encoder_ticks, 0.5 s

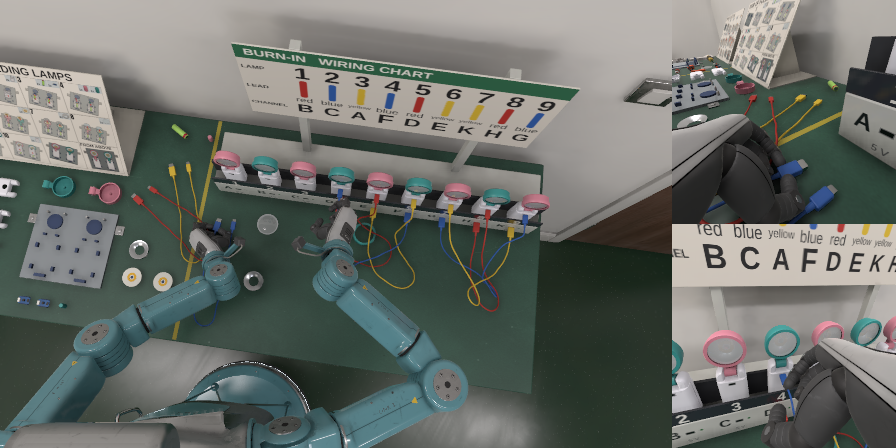R joints 30 70 -27 125 32 -68 111, 525 -349 189, 47 39 -79, 64 -77 0, 12, tips 17 28 107, 17 66 108, 6 44 74. L joints 57 -15 -83 51 -2 -83 151, 573 -71 -4, 53 -28 -80, -47 -88 -1, 4, tips 19 -33 105, 18 -61 106, 6 -44 72. Torso joints 298. Base. Camera 211 -331 1357, 24 -3 -97, -12 -99 1
2394,2849,1741,3474,2407,1271,3313,12,17,28,107,17,66,108,6,44,74,2700,1882,1099,2627,2023,1100,3762,4,19,-33,105,18,-61,106,6,-44,72,298,0,0,2048

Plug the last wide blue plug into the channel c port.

2395,2849,1741,3474,2407,1271,3313,11,17,28,107,17,66,108,6,43,75,2714,1904,1119,2701,2032,1050,3737,0,18,-35,104,19,-57,106,6,-44,67,298,0,0,2048
